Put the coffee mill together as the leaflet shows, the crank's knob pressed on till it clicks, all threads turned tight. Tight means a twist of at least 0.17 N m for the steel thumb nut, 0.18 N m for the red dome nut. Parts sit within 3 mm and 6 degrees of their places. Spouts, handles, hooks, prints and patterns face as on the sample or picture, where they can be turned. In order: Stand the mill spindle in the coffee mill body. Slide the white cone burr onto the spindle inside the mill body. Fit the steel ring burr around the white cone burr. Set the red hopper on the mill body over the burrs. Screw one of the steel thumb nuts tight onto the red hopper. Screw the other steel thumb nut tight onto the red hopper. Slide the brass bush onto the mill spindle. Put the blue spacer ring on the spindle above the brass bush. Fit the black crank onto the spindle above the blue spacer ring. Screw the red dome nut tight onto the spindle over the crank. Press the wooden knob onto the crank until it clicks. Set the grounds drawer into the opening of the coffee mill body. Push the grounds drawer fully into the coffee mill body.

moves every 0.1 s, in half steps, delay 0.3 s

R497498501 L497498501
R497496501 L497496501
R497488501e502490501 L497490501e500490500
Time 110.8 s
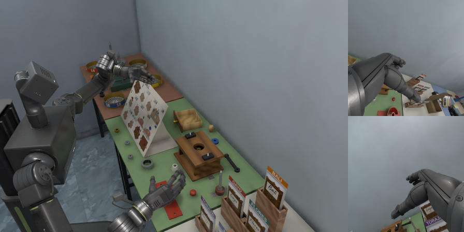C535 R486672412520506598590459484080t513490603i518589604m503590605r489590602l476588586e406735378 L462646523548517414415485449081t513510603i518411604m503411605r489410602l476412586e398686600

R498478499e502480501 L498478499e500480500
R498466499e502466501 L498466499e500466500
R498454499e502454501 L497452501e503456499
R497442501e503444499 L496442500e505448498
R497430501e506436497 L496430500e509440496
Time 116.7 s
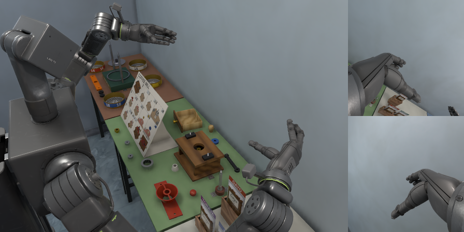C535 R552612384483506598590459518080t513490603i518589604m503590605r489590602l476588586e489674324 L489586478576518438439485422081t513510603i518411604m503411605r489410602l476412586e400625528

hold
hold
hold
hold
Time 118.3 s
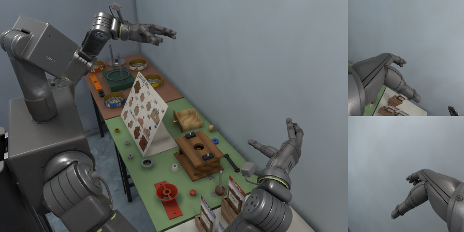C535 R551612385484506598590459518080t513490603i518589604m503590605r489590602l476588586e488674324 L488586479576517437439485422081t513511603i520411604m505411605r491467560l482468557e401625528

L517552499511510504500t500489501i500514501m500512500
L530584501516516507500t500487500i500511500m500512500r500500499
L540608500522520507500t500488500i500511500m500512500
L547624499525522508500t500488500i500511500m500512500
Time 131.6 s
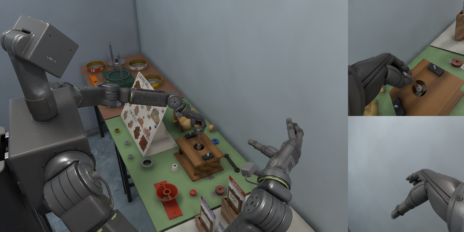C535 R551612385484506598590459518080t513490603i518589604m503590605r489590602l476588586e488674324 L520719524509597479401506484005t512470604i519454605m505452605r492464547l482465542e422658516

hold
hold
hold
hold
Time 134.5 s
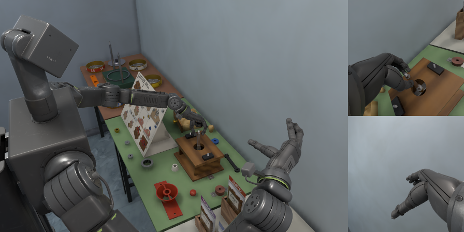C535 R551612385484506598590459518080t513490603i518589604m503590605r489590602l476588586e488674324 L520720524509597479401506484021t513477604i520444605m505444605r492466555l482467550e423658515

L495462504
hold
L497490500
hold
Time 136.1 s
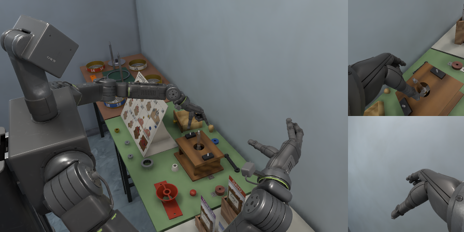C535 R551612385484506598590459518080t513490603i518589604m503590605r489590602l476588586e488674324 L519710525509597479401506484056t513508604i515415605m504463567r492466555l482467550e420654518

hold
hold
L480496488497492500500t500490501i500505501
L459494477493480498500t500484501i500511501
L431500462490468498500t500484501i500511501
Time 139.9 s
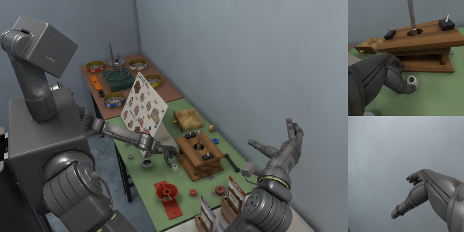C535 R551612385484506598590459518080t513490603i518589604m503590605r489590602l476588586e488674324 L489756514535591475442500418029t512489604i513432605m505463563r492466555l482467550e394680503

hold
Lt500497500i500503500
Lt500495500i500505500
Lt500495500i500505500
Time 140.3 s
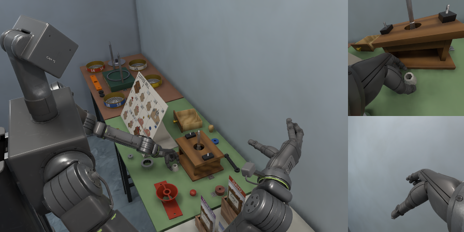C535 R551612385484506598590459518080t513490603i518589604m503590605r489590602l476588586e488674324 L489761513535590475442500419029t512489604i513432605m505463563r492466555l482467550e396683501

Lt500495500i500505500
Lt500496500i500505500
Lt500496500i500505500
Lt500496500i500505500
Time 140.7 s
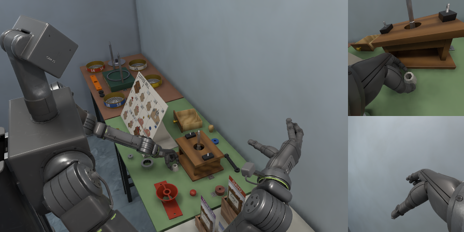C535 R551612385484506598590459518080t513490603i518589604m503590605r489590602l476588586e488674324 L489761513535591475442500418023t513486604i513436605m505463563r492466555l482467550e396683501

Lt500496500i500505500
Lt500496500i500505500
Lt500498499i500503499
Lt500493498i501506498m500500498r500500499l500500499
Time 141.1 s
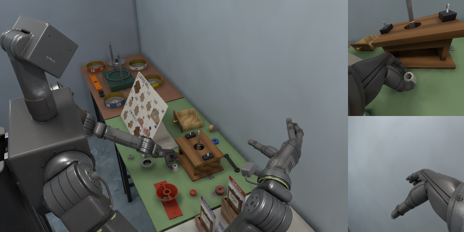C535 R551612385484506598590459518080t513490603i518589604m503590605r489590602l476588586e488674324 L489761513535591475442500418016t513481605i513442605m505463563r492466555l482467550e396683501

Lt501489497i502510497m500500497r500500497l501500498
Lt501488497i502511497
Lm500500497l501499498
Lm500500497r500500498l501500498
Lr500500498
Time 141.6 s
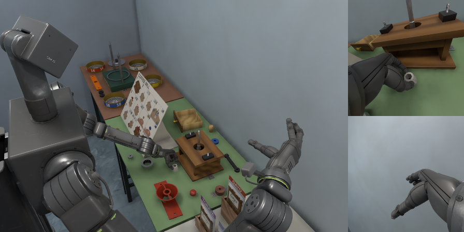C535 R551612385484506598590459518080t513490603i518589604m503590605r489590602l476588586e488674324 L489761513535591475442500418013t513479604i513444605m505463561r492466553l482467549e396683501

Lm500500497r500500498l500500498
hold
Li501511497m500500497r500500498l500500498
L497496500
L497480500
L498460501500502500500m500499498r500499498l500499499e491476526
L501432504500504500500e487460543
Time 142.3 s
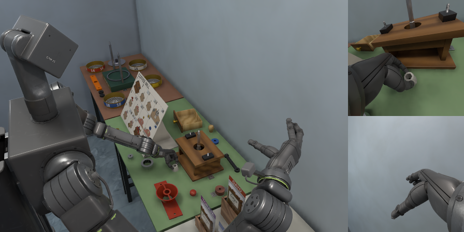C535 R551612385484506598590459518080t513490603i518589604m503590605r489590602l476588586e488674324 L489761513535591475442500418013t513479604i513444605m505463555r492466550l482467545e396683501

L503408510500508500500
L506382516500512500500
L511364519500516500500r499499499l500499499
L520356520500520500500
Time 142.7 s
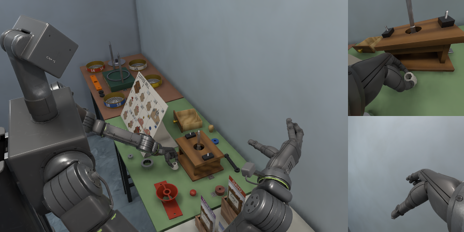C535 R551612385484506598590459518080t513490603i518589604m503590605r489590602l476588586e488674324 L489756513534591475442500419013t513479604i513444605m505462553r492466548l482466544e394680504

L533354520500522500500
L552358518499522498500
L571366518499524498500
L592378519499524498500e572450525
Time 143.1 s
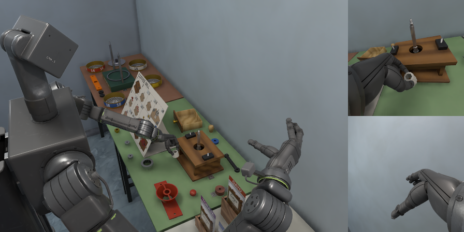C535 R551612385484506598590459518080t513490603i518589604m503590605r489590602l476588586e489674324 L491737516533591473436500423013t513479604i513444605m505462553r492465547l482465543e392669513

L603392522500524500500
L609418526500526500500
L601444529500528500500
L577478526499522498500
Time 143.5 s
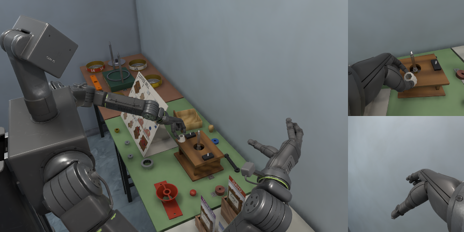C535 R551612385484506598590459518080t513490603i518589604m503590605r489590602l476588586e488674324 L501717519529591469427500431013t513479604i513444605m505462553r491465547l482465543e397659520

L548500519500516497500
L522510510
hold
hold
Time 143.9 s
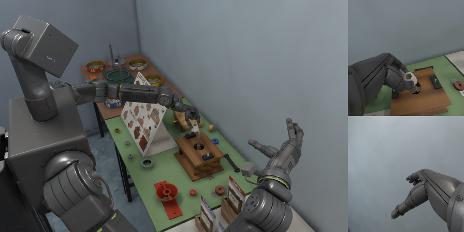C535 R551612385484506598590459518080t513490603i518589604m503590605r489590602l476588586e488674324 L517707524524591465419500442013t513479604i513444605m505462553r491465547l482465543e412655520

hold
L499500498
hold
hold
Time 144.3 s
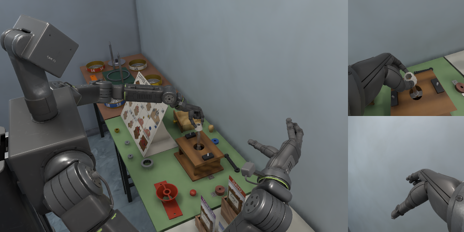C535 R551612385484506598590459518080t513490603i518589604m503590605r489590602l476588586e488674324 L520708525524590464416500445013t513479604i513444605m505462553r491465547l482465543e415656519

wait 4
L496498498
hold
hold
hold
L497508497502502499500
L499516496503506497500
L499526496
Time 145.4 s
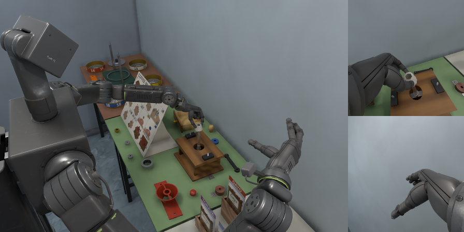C535 R551612385484506598590459518080t513490603i518589604m503590605r489590602l476588586e488674324 L520708525524590465417501445013t513479604i513444605m505462553r491465547l482465543e415656519

L499532498
L499542498
L497552500
L499562498
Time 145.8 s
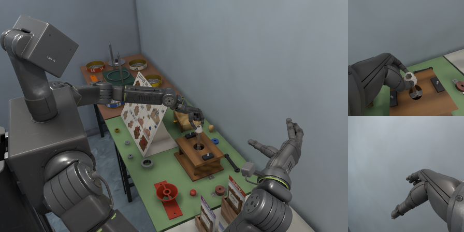C535 R551612385484506598590459518080t513490603i518589604m503590605r489590602l476588586e488674324 L520711524524591465415502447013t513479604i513444605m505462553r491465547l482465543e416657518

L497572500
L497574500
L496572498
L496560498
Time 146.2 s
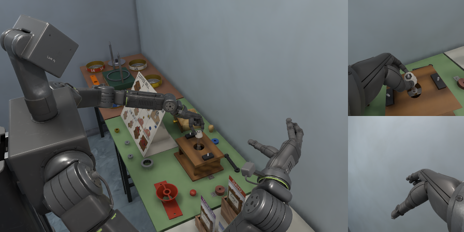C535 R551612385484506598590459518080t513490603i518589604m503590605r489590602l476588586e488674324 L520719524524591465415502447013t513479604i513444605m505462553r491465547l482465543e417660516

L496548498
L499538498
L497534500
L499532498
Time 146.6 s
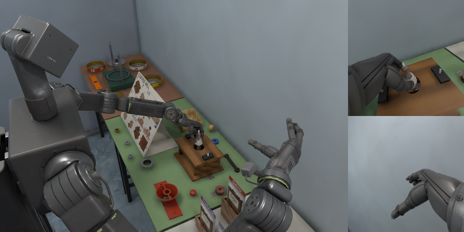C535 R551612385484506598590459518080t513490603i518589604m503590605r489590602l476588586e488674324 L520730524524591465415502447013t513479604i513444605m505462553r491465547l482465543e420665512

L497528500
L499518498
hold
hold
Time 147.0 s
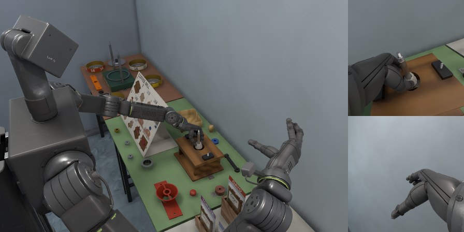C535 R551612385484506598590459518080t513490603i518589604m503590605r489590602l476588586e488674324 L520736524524591465415502447013t513479604i513444605m505462553r491465547l482465543e422667509

hold
hold
hold
hold
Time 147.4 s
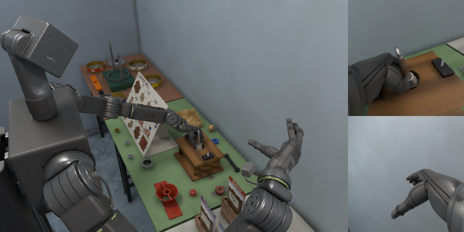C535 R551612385484506598590459518080t513490603i518589604m503590605r489590602l476588586e488674324 L520738524524591465415502447013t513479604i513444605m505462553r491465547l482465543e424669508

Lt501494499i501506499
Lt499500500i500501500
Lt500501500i500499500
Lt500502500i500499500
Lt500502500i500498500
Lt500503500i500497500
Lt500504500i500496500
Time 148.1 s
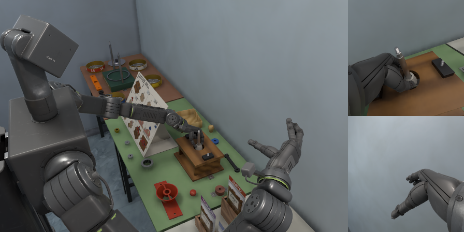C535 R551612385484506598590459518080t513490603i518589604m503590605r489590602l476588586e488674324 L520738524524591465415502447016t513481604i513443605m505462553r491465547l482465543e424669508

Lt500502500i500496500m500501504r500500502l500500502
Lt500502500i500497500m500500505r500501503l500501503
Li500498500m500500505r500501506l501502505
Lm500500505
Lm500501504l500500503
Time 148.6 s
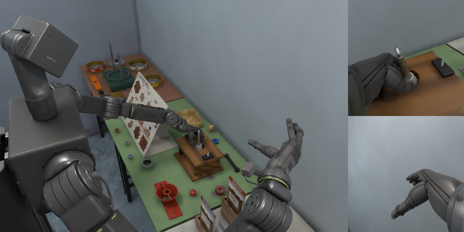C535 R551612385484506598590459518080t513490603i518589604m503590605r489590602l476588586e488674324 L520738524524591465415502447021t513484604i513439605m505463553r491465547l482465543e424669508

Lm500501504r500500502l500500501
Lr500500502l500500501
Ll500500501
Lr500500502
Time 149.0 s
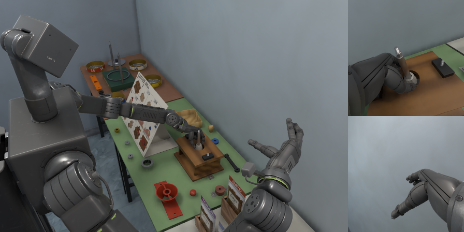C535 R551612385484506598590459518080t513490603i518589604m503590605r489590602l476588586e488674324 L520738524524591465415502447022t513485604i513437605m505463560r491466553l482467548e424669508

Ll500500501
L494490500t500506500i500494500
L488472505500498500500t500511500i500488500e483482523
L465458509500490500500t500516500i500484500e453474540
L431450509498476501500t500516500i500485500l501500500e411472550
L395460503498464501500
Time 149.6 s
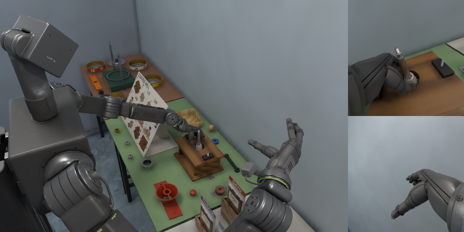C535 R551612385484506598590459518080t513490603i518589604m503590605r489590602l476588586e488674324 L520737524524591465415502447026t513488604i513434605m505464562r491466556l482467550e424668508

L370472493497456500500t500505500
L358492482499454498500
L356512473499454498500
L359534470499456498500
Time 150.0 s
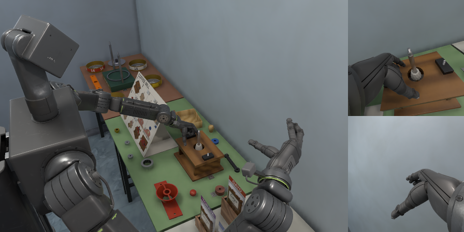C535 R551612385483506598590459518080t513490603i518589604m503590605r489590602l476588586e488674324 L509731526527591468422501437052t513505604i513417605m505464562r492466556l482467550e412665514

L363550469499460498500
L366564475500464500500
L365574484500466500500e409518462
L369580491498470501500e420518458
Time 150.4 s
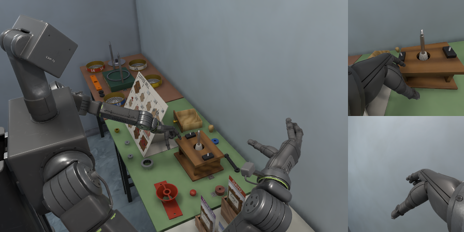C535 R551612385483506598590459518080t513490603i518589604m503590605r489590602l476588586e488674324 L488734522534591475440501420052t513505604i513416605m505464562r492466556l482467550e390667515

L372584499498472501500e427520455
L388578501498476501500e438520453
L408564503500480500500e454518458
L434544503500486500500e468514469
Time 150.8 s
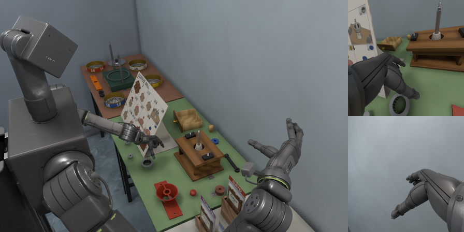C535 R551612385483506598590459518080t513490603i518589604m503590605r489590602l476588586e488674324 L468745520538590481455500411052t513505604i513416605m505464562r492466556l482467550e375670509

L462526501
hold
hold
hold
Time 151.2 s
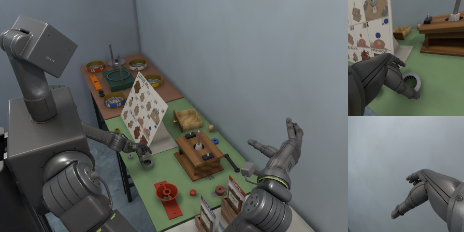C535 R551612385484506598590459518080t513490603i518589604m503590605r489590602l476588586e489674324 L454754521540590484464500407052t513505604i513416605m505464562r492466556l482467550e367672502

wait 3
L500508500
L503518500501498502500
L504528499
L506530498
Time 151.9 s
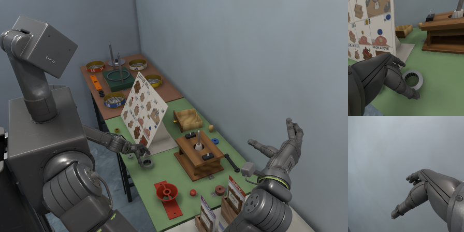C535 R551612385484506598590459518080t513490603i518589604m503590605r489590602l476588586e489674324 L453756521540590485465500406052t513505604i513416605m505464562r492466556l482467550e365673501

hold
L502512496
hold
Lt500497500i500502500
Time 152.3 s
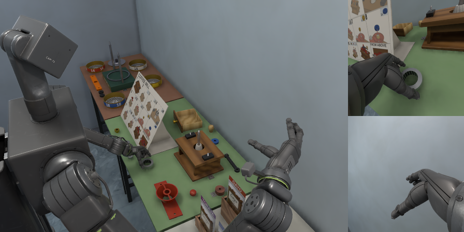C535 R551612385484506598590459518080t513490603i518589604m503590605r489590602l476588586e489674324 L454760521539591485466500406052t513505604i513416605m505464562r492466556l482467550e367676499

Lt500495500i500504500
Lt500495500i500504500
Lt500495500i500504500
Lt500495500i500504500
Lt500495500i500504500
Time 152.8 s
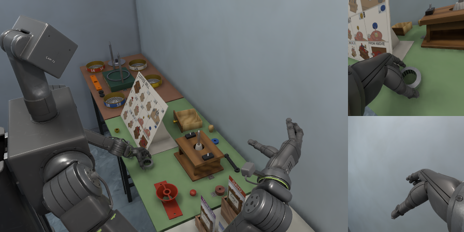C535 R551612385484506598590459518080t513490603i518589604m503590605r489590602l476588586e489674324 L454761521539591486466500406045t513500605i513421606m505464562r492466556l482467550e368677498

Lt500495500i500504500
Lt500496500i499500500
Lt500497500i500503500
Lt500493500i500508500m500500498r500500498l500500499
Lt500489500i501513500m500500497l500500498
Lr500500497
Lt501487500i501513500m500500497l501500498
Lm500500497r500500498l501500498
Lr500500498
Lm500500497r500500498l500500498
hold
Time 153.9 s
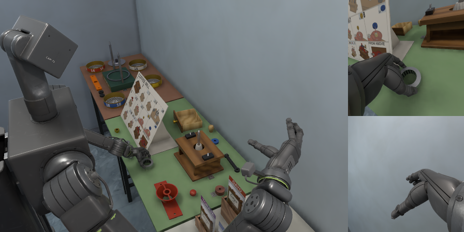C535 R551612385484506598590459518080t513490603i518589604m503590605r489590602l476588586e489674324 L454761521539591486466500406038t513495605i513425605m505464559r492466553l482467547e368677498

Lt500487499m500500497r500500498l500500498
hold
hold
Lm500499499r500499498l500499499
L498498501
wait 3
L498482501
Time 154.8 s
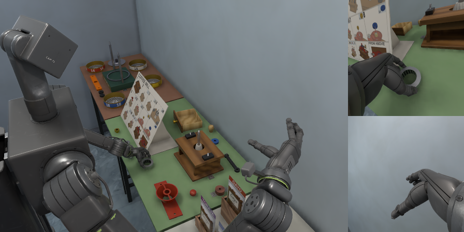C535 R551612385484506598590459518080t513490603i518589604m503590605r489590602l476588586e489674324 L454761521539591486466500406038t513495604i513425605m505463553r492466548l482466544e368677498

L501462502r500499499l500499499
L510436502
L523418502500498500500e498456541
L536394506500496500500e506450550
L548378507500494500500e514448554
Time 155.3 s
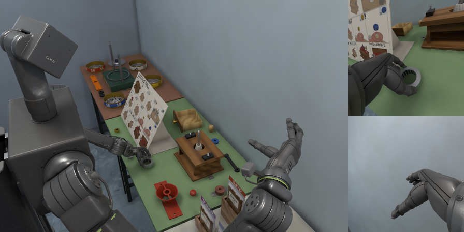C535 R551612385484506598590459518080t513490603i518589604m503590605r489590602l476588586e489674324 L454759521539591486466500406038t512494604i513425605m505463553r492465548l482465543e367676499

L555368509500494500500e520450551
L559366510500492500500e526454546
L563366512500492500500e534460542
L565368515500492500500
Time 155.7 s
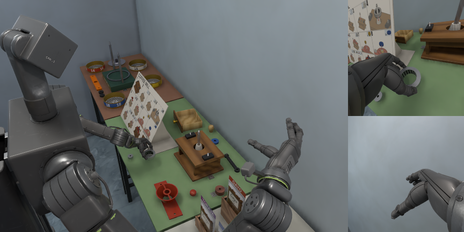C535 R551612385484506598590459518080t513490603i518589604m503590605r489590602l476588586e489674324 L459745522540591487468500405038t512494604i513425605m505463553r492465547l482465543e367669506

L571370518500490500500
L575374520500490500500
L582380525499488498500
L590388526499486498500
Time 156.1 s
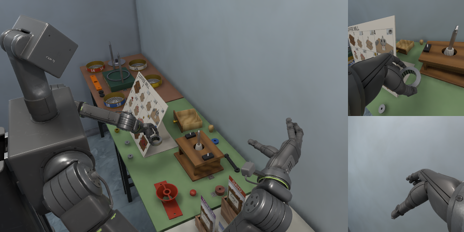C535 R551612385484506598590459518080t513490603i518589604m503590605r489590602l476588586e489674324 L469724524540591488472500404038t512494604i513425605m505463553r492465547l482465543e372663513

L603404528499482498500
L614424526502478499500e638536490
L627458510500476500500t502487500r499499500e651520489
L633492492500474500500e658488497
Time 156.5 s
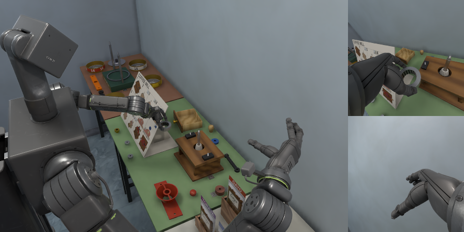C535 R551612385484506598590459518080t513490603i518589604m503590605r489590602l476588586e489674324 L481706528541591491478500402038t512494604i513425605m505463553r492465547l482465543e382663516

L629524469500474500500e653468498
L618548457502474499500e643464489
L593564458503480497500e617484474
L565574465503484497500e587506463
